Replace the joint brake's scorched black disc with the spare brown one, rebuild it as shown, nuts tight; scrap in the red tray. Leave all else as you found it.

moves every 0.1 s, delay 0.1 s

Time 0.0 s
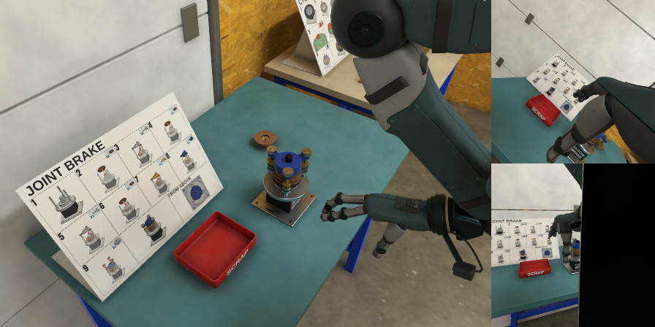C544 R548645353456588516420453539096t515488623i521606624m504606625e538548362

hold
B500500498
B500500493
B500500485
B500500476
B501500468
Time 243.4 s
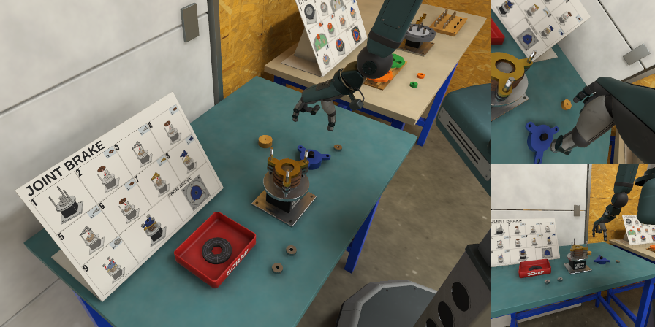C544 R545662455503600509410499543056t515499624i515595626m506544574e590524430

R509548516500504500500
R508543513501503500500
R506536510501502500500
R503528505
R501520502
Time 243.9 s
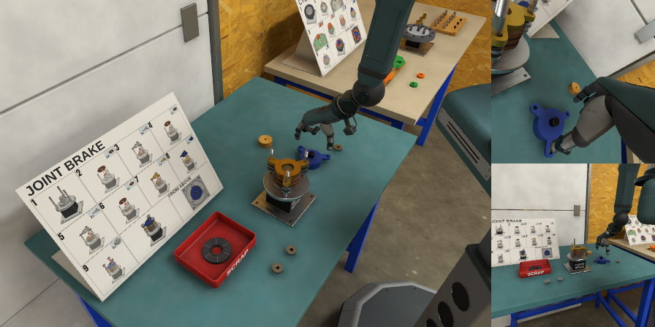C544 R548682460503600509412499547056t515499624i515595626m506544574e583543439

R501511501
hold
hold
hold
R501510499t500503500i500498500
R501520499t501509501i501491501m500500498
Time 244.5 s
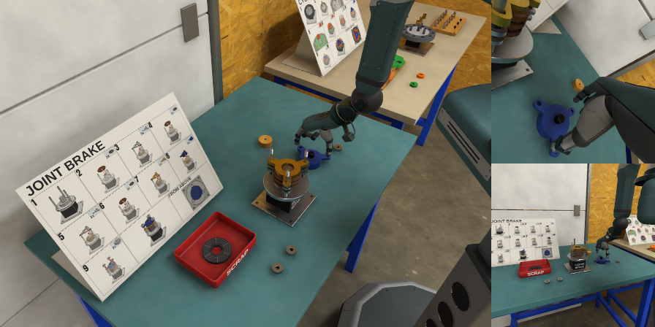C544 R549685461503600509412499547055t515499624i515595626m506544574e582547440

R500522500t500504500i500497500m499500500
R500518500t500498500i500502500m500500501
R500510500
hold
R500500500
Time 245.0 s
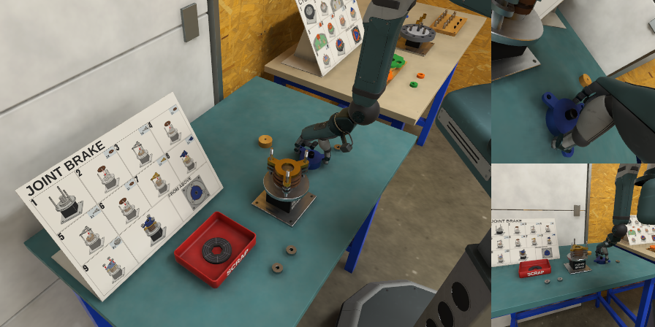C544 R549694460503600509412499547053t515501625i515594626m506544574e580554441

hold
Rt500503500i500497500
hold
Rt499503500
Rt499503500i500497500
Rt500503500
Rt500503500i500497500
Rt500503500i500497500
Rt500503500
Rt500503500i500497500
Rt500503500
Rt500498500i500502500
Rt501510500i501490500m500500499
Rt502523498i502478498m500500497
Rt502532495i503469495
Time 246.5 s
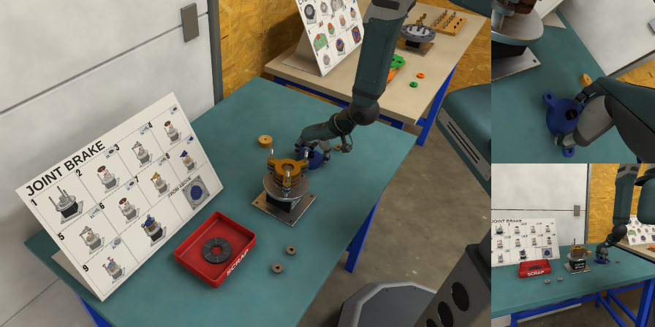C544 R549694460503600509412499547040t515509625i515585626m506544574e580554441

Rm500500497
Rt502532494i502468494m500500497
Rm500500497
Rm500500497
hold
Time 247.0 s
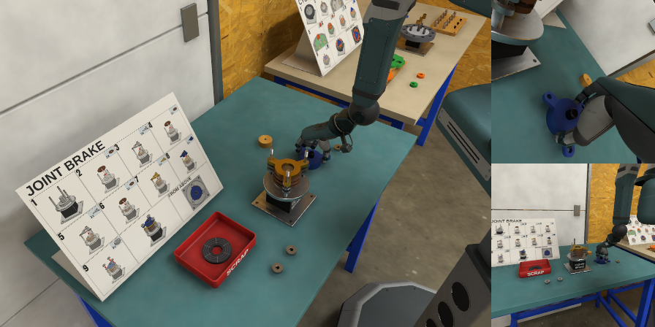C544 R549694460503600509412499547038t515511625i514584626m506544568e580554441

Rm500500497
hold
Rm500500497
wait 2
R499492501m500501498
R499484500
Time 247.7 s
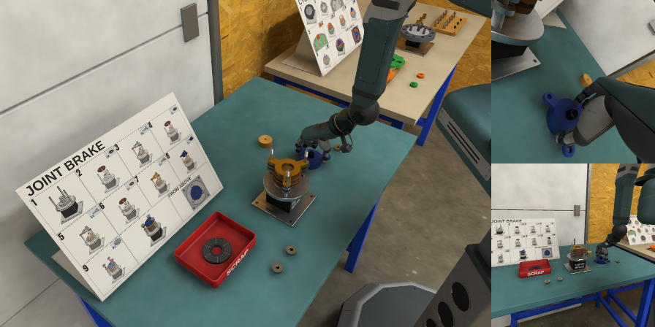C544 R549694460503600509412499547039t515511625i514584626m506544564e580553441

R500473500
R500463499
R498454496500499500500
R496449493500498500500
R495447490500497500500
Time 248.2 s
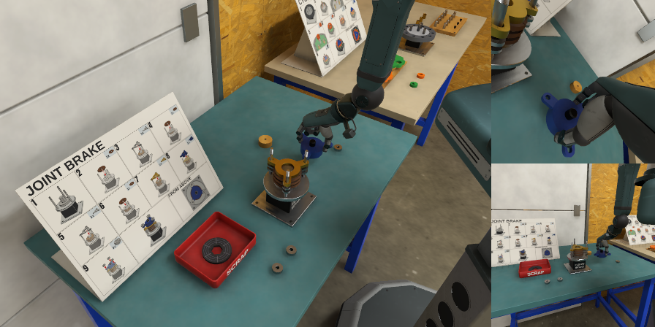C544 R548677459503600509411499546039t515511625i514584626m506545562e586535436

R493447487500496500500
R492447485500496500500
R491450483500496500500
R487460476499494500500
R483472468500491499500
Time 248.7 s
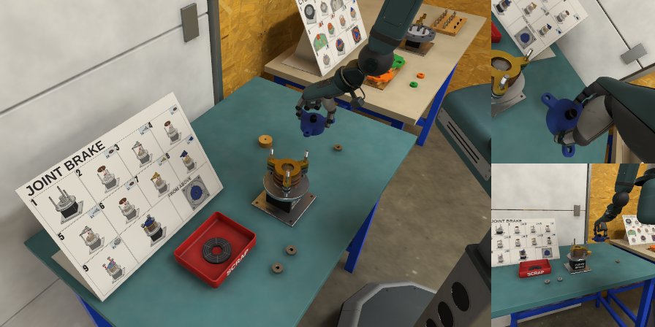C544 R544651452502600510408498540039t515511625i514584626m506545562e596515423

R477485461500489499500
R474493456500488500500t501532493i504468494
R475498455499489500500
R477499457499489500500
R481500464500491501500
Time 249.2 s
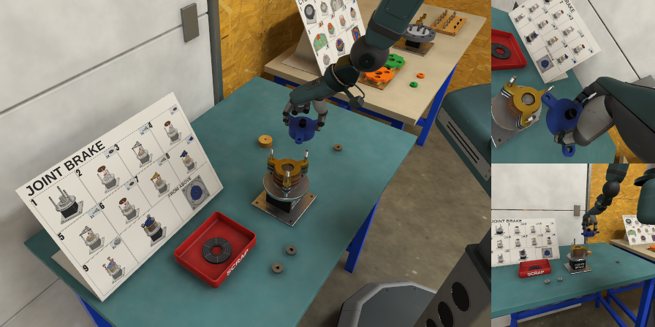C544 R533646433501600510402499522039t515511625i515584626m506545562e594513412

R485501471500493501500
R490505479499496500500
R493509486499497500500
R496512492
R499512497
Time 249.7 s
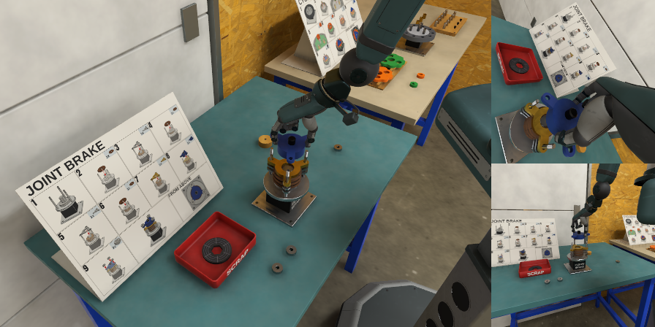C544 R526650422500600510401499512039t515511625i515584626m506545562e589517409

R501511499
R501508500
hold
hold
R500498499
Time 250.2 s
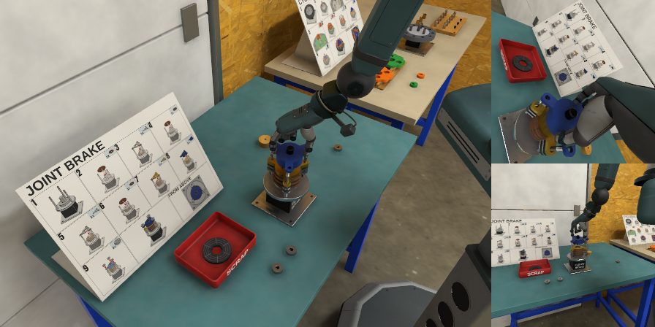C544 R526655421500600509401499512039t514511625i515584626m506545562e586520409

hold
R500498500
hold
hold
R500498500499502501500
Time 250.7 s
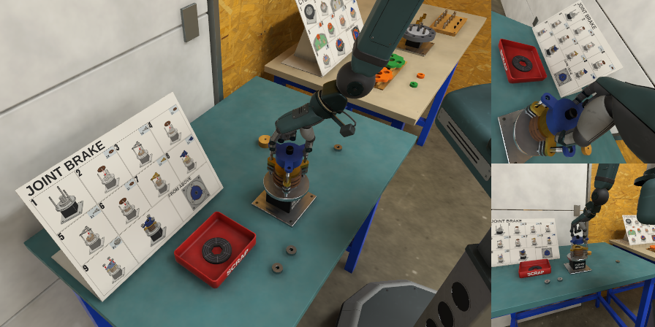C544 R526655421500600509401499512039t514511625i515584626m506545562e586520409

R500499500498502501500
hold
R500500500
R500500500500500500500
R500501499
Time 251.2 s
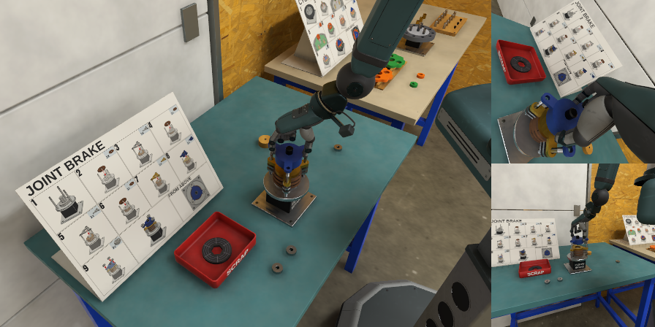C544 R526655421500600508401498514039t514511625i515584626m506545562e585520409

R501501499
R501502500
R501502500
R500502500
hold
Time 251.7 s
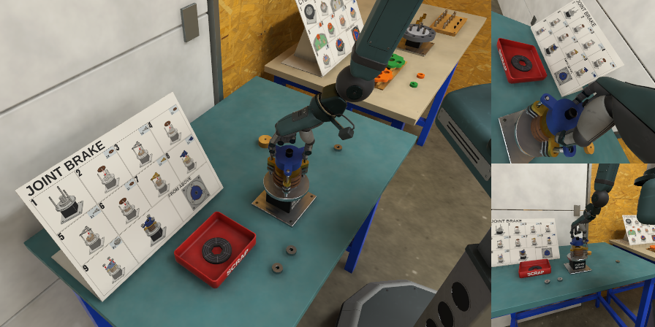C544 R526657421500600508401499514039t514511625i515584626m506545562e584522410

hold
hold
hold
R501502500
R501507500
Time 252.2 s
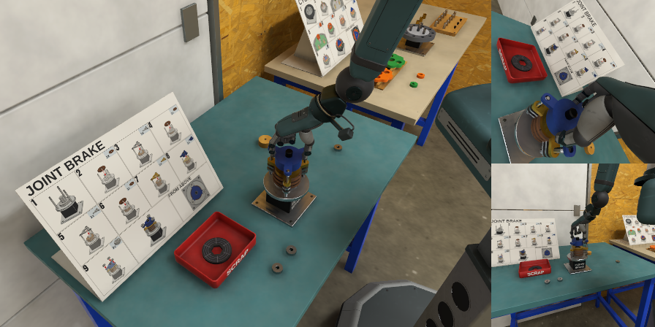C544 R526658421500600508401498514039t514511624i515584626m506545562e584522410

R500509500
R500507500
hold
hold
hold
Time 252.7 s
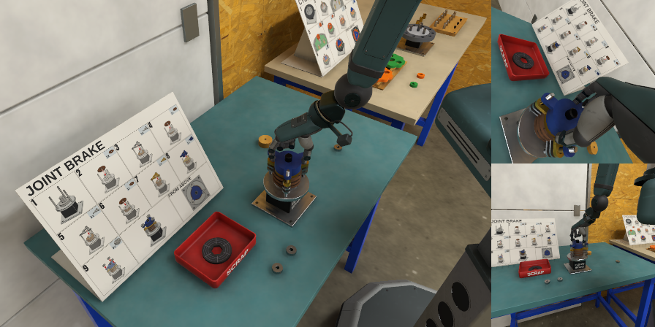C544 R526661421500600508401498514039t514511624i515584626m506545562e582525410

R501500500t501516498i501483498
Rt500501500i500500501
Rt500498500i500502500
Rt500496500i500504500
Rt500488500i500510500m500499503
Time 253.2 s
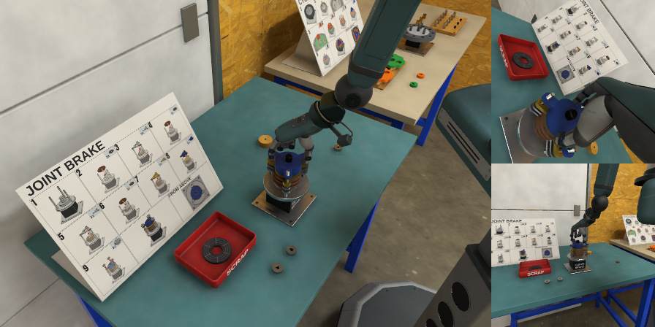C544 R526661421499600508401498514044t514507624i515587626m506545562e582525410

Rt501488499i500511499m500499507
Rt501493499i500504499m500498507
Rt501499500m500500506
Rm500500505
R500500500t500501500
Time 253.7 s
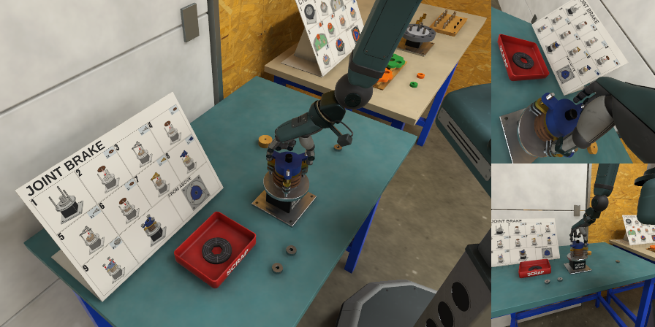C544 R526661421499600508401498514057t515497624i515595625m506543572e582525410

Rt500501500m500500503
hold
hold
R500495500
R500488500
R500481500
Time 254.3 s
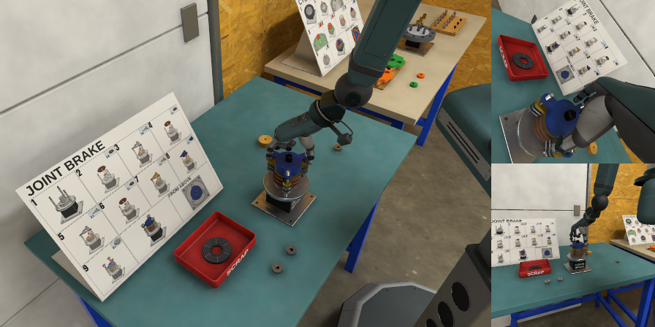C544 R526659421499600508401498514056t515498624i515595625m506543574e583523410

R501478499
R501480496501498500500
R501484491502495500500
R500490485504492500500
R500496480505489501500
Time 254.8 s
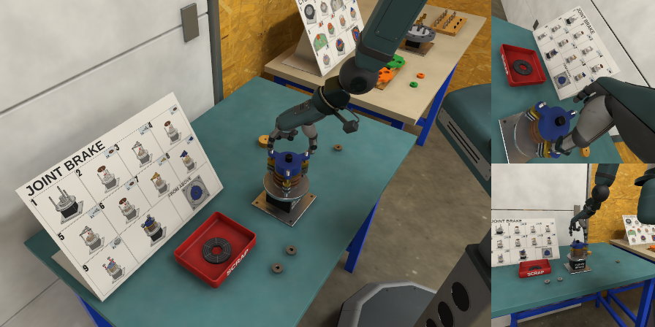C544 R526650418499599511400498507056t515498624i515595625m506543574e588516407

R501499479505489501500
R501500480505489501500
R501500481505490501500
R501500481505490501500
R501500481505490501500
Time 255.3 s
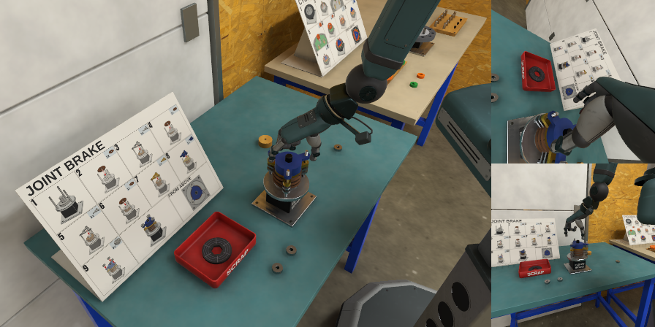C544 R526650408494598520401496488056t515498624i515595625m506543574e588516402

R501500480505489501500
R501500479505489501500
R501500479505489501500
R501500479505489502500
R501501480505489502500
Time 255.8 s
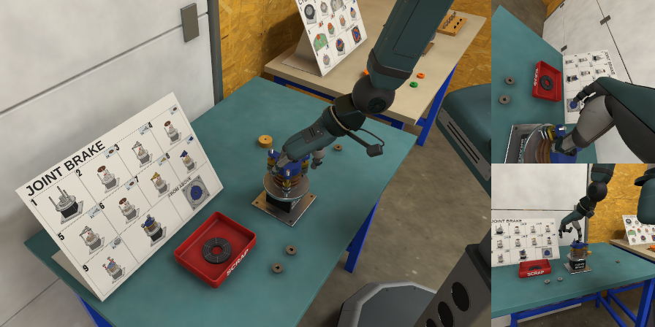C544 R527650399487595527405496468056t515498624i515595625m506543574e587516396

R501501480505489502500
R502501480505489502500
R502502480505490502500
R502505481504491502500
R501507482504491502500
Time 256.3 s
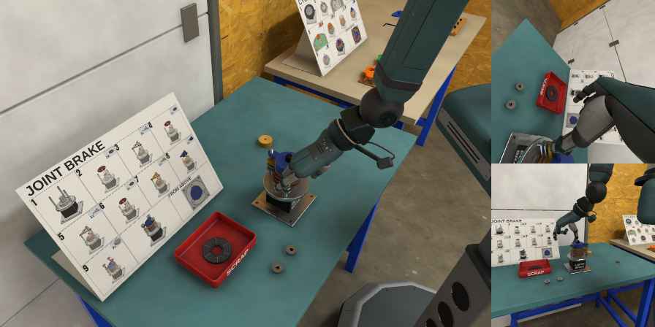C544 R527651389478592532413497451056t515498624i515595625m506543574e586517391

R501509483505491502500
R501523483504491502500
R502540484504492502500
R501552487503493501500
R501555489503494501500
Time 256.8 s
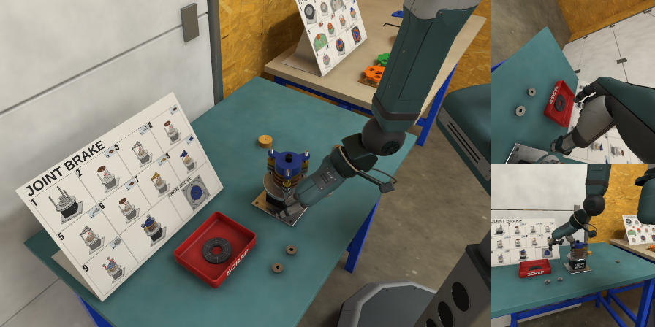C544 R527666382471589535421499438056t515498624i515595625m506543574e576531385

R501550491502496501500
R502543493501497501500
R501533496501498501500
R501523498
R501512499
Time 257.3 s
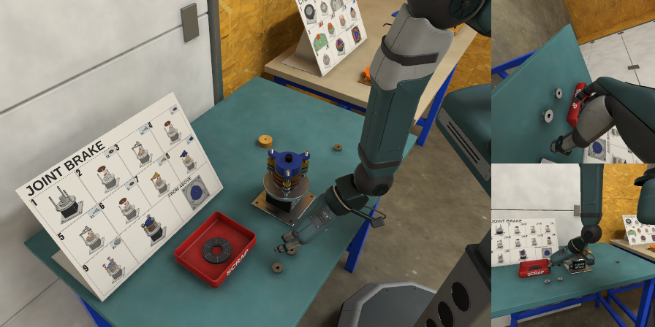C544 R527686379468587536425499434056t515498624i515595625m506543574e567550382

hold
R500500499
hold
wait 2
R500501500t500513500i500488500
R501503500i500487500
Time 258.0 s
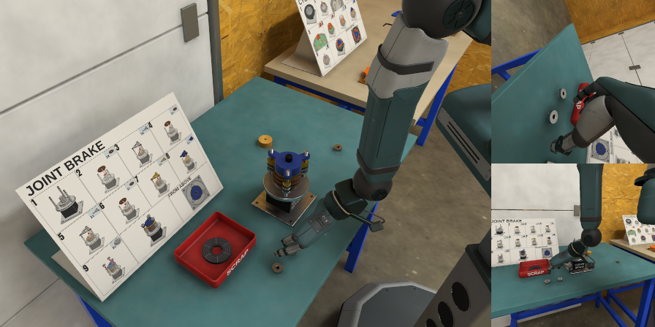C544 R527688379468587536425499434051t515501624i515592625m506543574e567552382

R501505500t500512500i500488500
R501506500t500511500i500489500
R500507500t501503500i501496500
R500507500t501512499i501487499m500500497
R500507500t500502500i500497500m500501500
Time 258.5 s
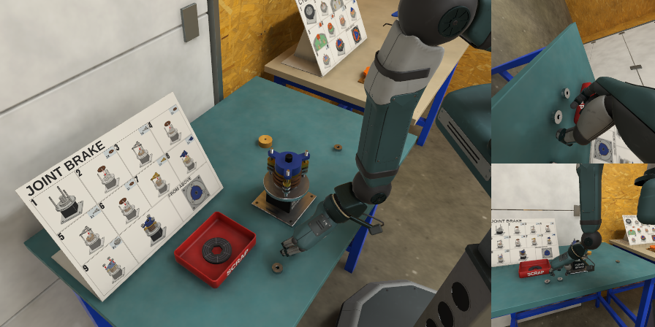C544 R527691379468587536425499434027t515517624i515575625m506543574e566555382

R501507500t500502500m500500501
R501507500
R500506500
R500505500
R501505500
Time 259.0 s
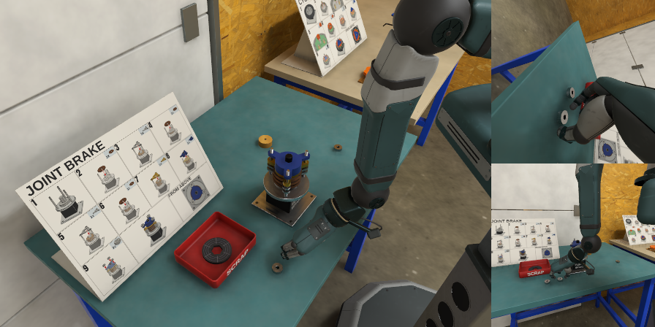C544 R527694379468587536425499434024t515519624i515574625m506543575e565558382

R501504500
R500504500
hold
R500502500
hold
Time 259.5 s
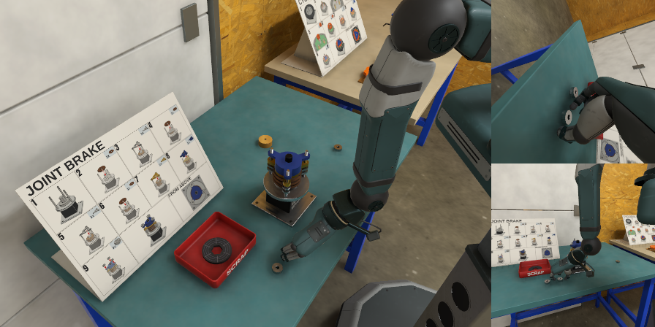C544 R527696379468587536425499434024t515519624i515574625m506543575e564560382

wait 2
Rt500504500i500495500
hold
Rt500504500i500495500
Rt500504500i500495500
Rt500504500i500495500
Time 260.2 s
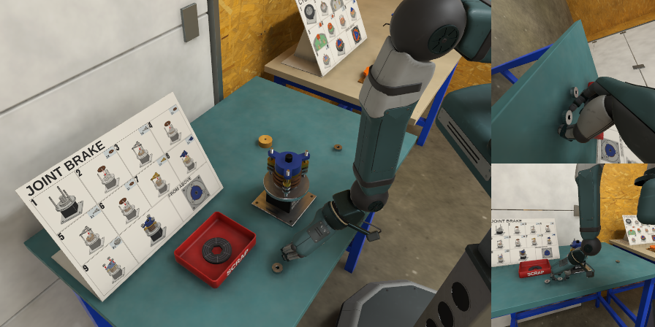C544 R527696379468587536425499434018t515523624i515569625m506543575e564560382

Rt500504500i500495500
Rt499504500i500495500
Rt499504500i500494500
Rt500503499i500496499m500500499
Rt501509498i501491497m500500497
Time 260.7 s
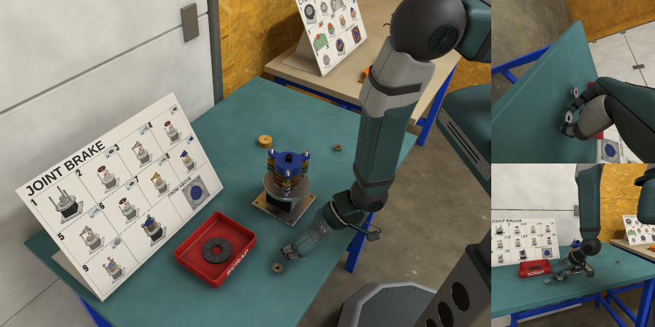C544 R527696379468587536425499434012t515527625i515563626m506543575e564560382

Rt502515496i503486495
Rt502516496i503486495m500500497
Rt502517495i502485495m500500497
Rm500500497
Rm500500497
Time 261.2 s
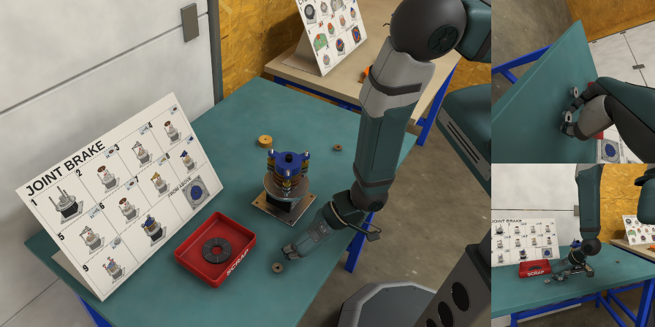C544 R527696379468587536425499434010t515528624i515562625m507544570e564560382

Rm500500497
hold
R500495500m500500497
R500488500
R500477500m500500497
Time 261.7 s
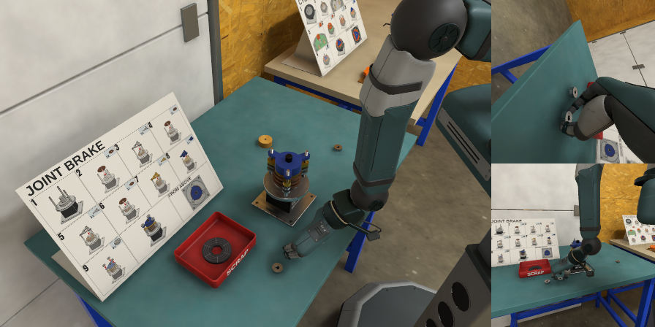C544 R527694379467587536425499434010t515528624i515562625m507544565e565558382

R501467500
R500457502
R499450504500501500500m500501499
R498445507500502500500
R498443509500502500500
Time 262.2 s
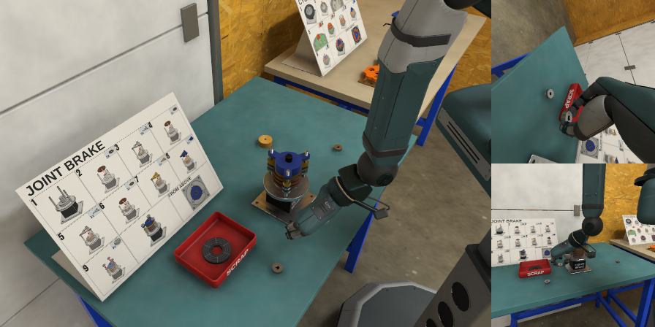C544 R527672380468587536424499435010t515528624i515562625m507544563e573536384

R498445512500503500500
R496450516500504500500
R493462526500506499500
R490477539500509499500
R487490550500512500500
